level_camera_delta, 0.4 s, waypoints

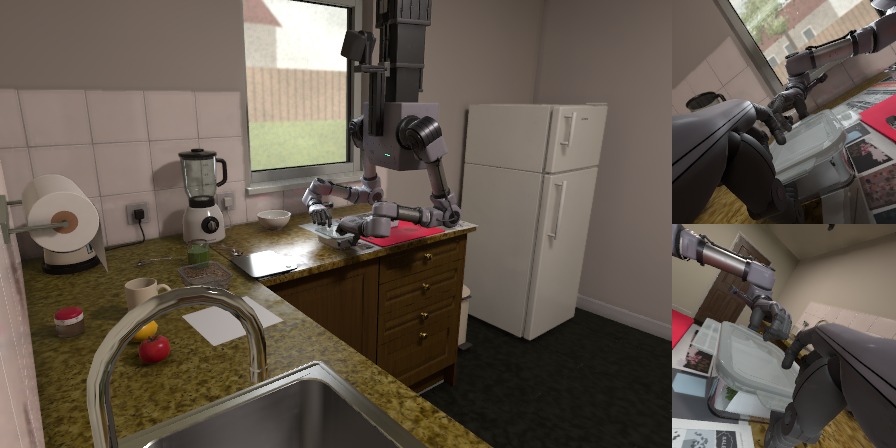R -37 527 1771, 21 82 -54, 16 -57 -81, 27, tips 15 16 109, 23 74 110, 5 43 75, -11 40 66, -27 38 59. L 34 525 1678, -38 78 50, 56 63 -54, 28, tips 15 -16 108, 23 -75 110, 5 -44 74, -11 -40 66, -27 -38 60. Base. Camera 570, 0 27 96, 100 0 0

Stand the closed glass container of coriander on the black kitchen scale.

R501494498500500500486t501504500i500501501m500500500r500500500l500500500 L499494501500500500486t501496500i500499501m500500500r500500500l500500501 B499500500
